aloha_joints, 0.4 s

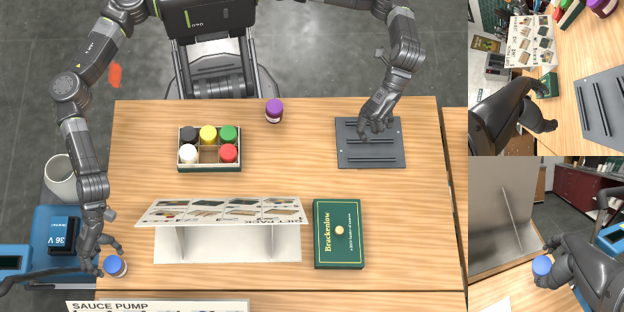R joints 96 40 -81 54 56 -55 85, 776 -378 91, 42 33 -84, 61 -79 0, 60, tips 15 9 124, 24 85 126, 6 84 126, -10 41 66, -22 39 60. L joints 83 71 -49 90 100 -73 -63, 560 399 170, 46 16 -87, -34 94 -1, 60, tips 15 -9 124, 24 -84 126, 6 -84 125, -10 -40 66, -21 -39 59. Torso joints 185. Base. Camera 1119 -21 1530, -38 1 -93, 16 99 -5
[1.456, 1.233, -0.848, 1.574, 1.748, -1.270, -1.095, 0.62, 0.015, -0.009, 0.124, 0.024, -0.084, 0.126, 0.006, -0.084, 0.125, -0.010, -0.040, 0.066, -0.021, -0.039, 0.059, 1.681, 0.697, -1.407, 0.941, 0.984, -0.953, 1.482, 0.62, 0.015, 0.009, 0.124, 0.024, 0.085, 0.126, 0.006, 0.084, 0.126, -0.010, 0.041, 0.066, -0.022, 0.039, 0.060, 0.185, 0.000, 0.000, 0.000]

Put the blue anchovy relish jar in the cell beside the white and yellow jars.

[1.456, 1.233, -0.848, 1.574, 1.748, -1.270, -1.095, 0.62, 0.015, -0.009, 0.124, 0.024, -0.084, 0.126, 0.006, -0.084, 0.125, -0.010, -0.040, 0.066, -0.022, -0.039, 0.059, 1.648, 0.691, -1.405, 0.934, 0.964, -0.923, 1.499, 0.62, 0.015, 0.010, 0.124, 0.024, 0.085, 0.126, 0.006, 0.084, 0.126, -0.010, 0.040, 0.065, -0.021, 0.039, 0.059, 0.185, 0.000, 0.000, 0.000]
